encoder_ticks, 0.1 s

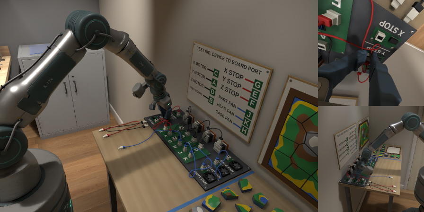R joints -39 43 91 6 24 1, 563 447 39, 26 27 -93, -55 83 9, 12. Torso joints 159. Base. Camera 431 -500 628, 9 87 -49, 100 -8 5
1603,2537,3089,2118,2320,2065,12,159,0,0,2048

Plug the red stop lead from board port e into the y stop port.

1604,2535,3092,2120,2314,2062,27,159,0,0,2048
